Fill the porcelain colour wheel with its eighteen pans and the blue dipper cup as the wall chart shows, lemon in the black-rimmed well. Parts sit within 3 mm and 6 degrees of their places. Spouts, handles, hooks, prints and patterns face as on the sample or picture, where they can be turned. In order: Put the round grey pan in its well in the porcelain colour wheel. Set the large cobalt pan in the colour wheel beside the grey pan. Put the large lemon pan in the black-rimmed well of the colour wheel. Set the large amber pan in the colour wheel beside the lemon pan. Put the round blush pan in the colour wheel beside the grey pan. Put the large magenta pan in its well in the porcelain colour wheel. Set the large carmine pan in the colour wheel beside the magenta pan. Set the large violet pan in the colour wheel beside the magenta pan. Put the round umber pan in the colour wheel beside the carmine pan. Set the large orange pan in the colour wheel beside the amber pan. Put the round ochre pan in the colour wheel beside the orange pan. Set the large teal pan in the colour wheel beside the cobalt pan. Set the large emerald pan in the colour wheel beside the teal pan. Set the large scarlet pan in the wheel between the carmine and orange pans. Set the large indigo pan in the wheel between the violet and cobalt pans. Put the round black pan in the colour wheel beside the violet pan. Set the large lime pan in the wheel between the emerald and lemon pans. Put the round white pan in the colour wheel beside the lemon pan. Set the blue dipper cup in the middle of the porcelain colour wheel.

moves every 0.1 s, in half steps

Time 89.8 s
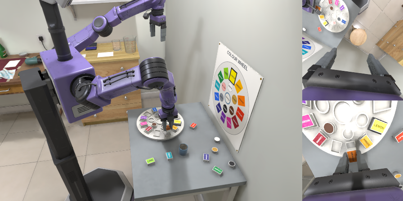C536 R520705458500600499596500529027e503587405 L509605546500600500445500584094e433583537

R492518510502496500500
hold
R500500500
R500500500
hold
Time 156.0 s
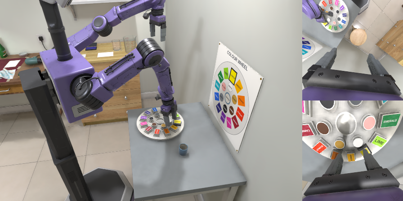C536 R527706470514598490561500580063e499582434 L509605546500600500445500584094e433583537

R535492365509500512500e511494366
R535492365509500512500e503500366
R534492367509500512500
R532492368509498512500
R532492370507498513500
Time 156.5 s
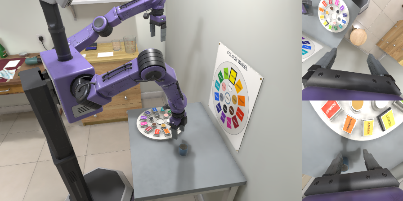C536 R535704443506600497560499580063e500582406 L509605545500600500445500584094e433583537

R526498388507500511500
R520506418504500507500
R511510450
R507508476500500502500
hold
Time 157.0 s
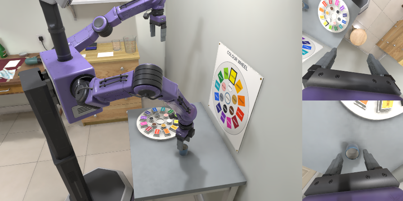C536 R539705427500600500560500580063e497586391 L510605545500600500445500584094e433583537

hold
hold
hold
R500516500e509506512
R500530500
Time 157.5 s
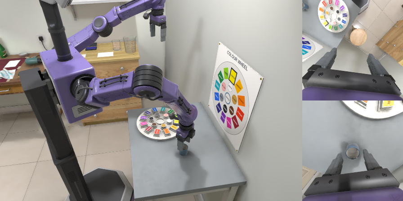C536 R539705426500600500560500580063e498586390 L509605545500600500445500584094e433583537

R500540500
R500540500
R500532500
R498522500
hold
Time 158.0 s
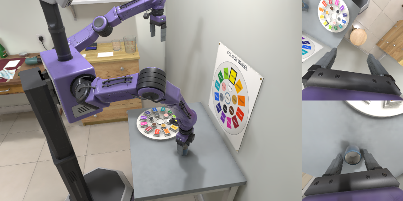C536 R539713426500600500560500580063e501591393 L510605545500600500445500584094e433583537

hold
hold
R500500500500500500480
hold
hold
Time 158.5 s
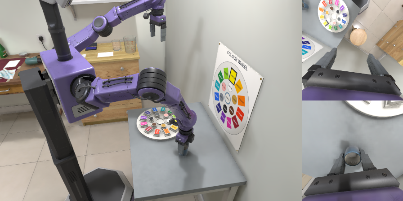C536 R539713426500600500560500580047e501591393 L509605545500600500445500584094e433583537

hold
R500498500
R500484500500500500495
R497464507
R488442527
R473432553
R459442581e489450541
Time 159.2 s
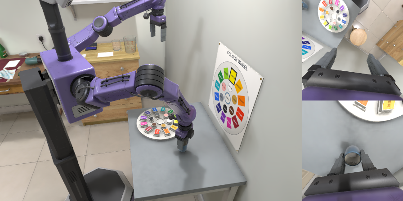C536 R538706430500600500560500580046e498586393 L510605545500600500445500584094e433583537

R449460602e499458562
R444480615e507470578
R439492622
R437498623
R438500625
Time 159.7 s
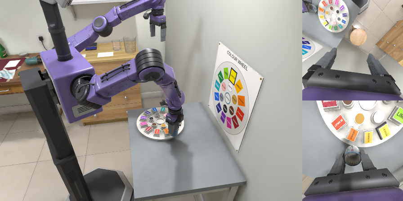C536 R527701452500600499560500580046e499580408 L510605545500600500445500584094e433583537

R438500625e505496595
R438500625
R439504622
R442508616
R456516588
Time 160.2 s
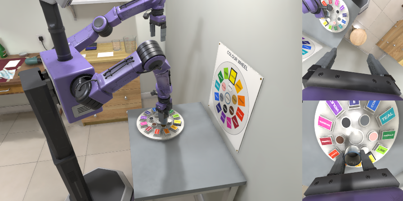C536 R514701477500600499560500580046e500580427 L509605545500600500445500584094e433583537

R470520560
R486518530
hold
hold
R500500500
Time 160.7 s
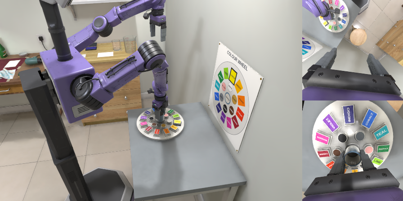C536 R511704484500600500560500580046e500583434 L510605545500600500445500584094e433583537

hold
hold
R500506500
R500512500e499504515
R500520500e500508518
R500524502e500510518
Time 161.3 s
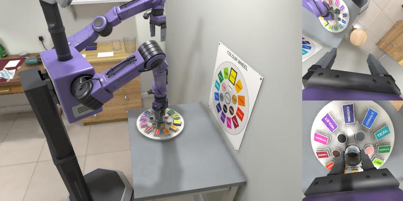C536 R511706484500600500560500580046e500583435 L510605545500600500445500584094e433583537

R498522500e503514514
R498518500500500500510e504512507
hold
R500506500
hold
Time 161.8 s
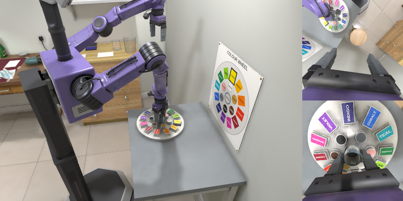C536 R511709484500600500560500580056e501586437 L510605545500600500445500584094e433583537

R500498500
R500480500
R501460496
R505438478
R511424457500500500514
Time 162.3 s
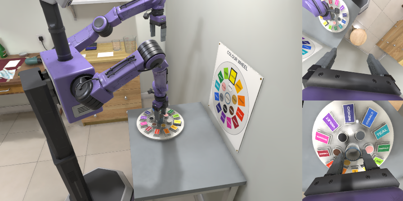C536 R511703483500600500560500580059e500582434 L510605546500600500445500584094e433583536

R519416428
R526412404e469442390
R529414391
R528416389
R523426403
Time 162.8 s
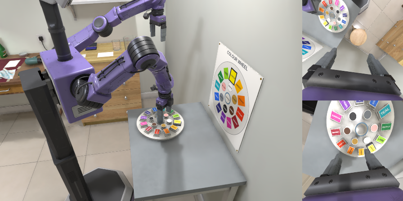C536 R516685464500600501560499580070e494571412 L510605545500600500445500584094e433583537

R519440420
R511462448
hold
hold
R502498498
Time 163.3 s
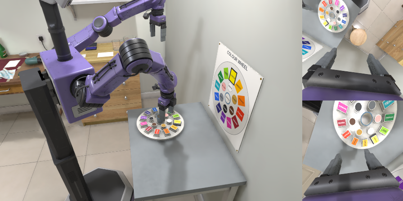C536 R518679455500600500560500580070e488569400 L509605545500600500445500584094e433583537

hold
hold
hold
hold
hold
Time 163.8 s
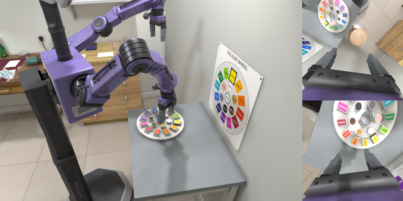C536 R518679455500600500560500580070e488569400 L509605545500600500445500584094e433583537

hold
hold
hold
hold
hold
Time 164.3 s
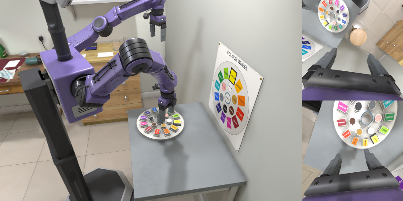C536 R518679455500600500560500580070e488569400 L509605545500600500445500584094e433583537

done
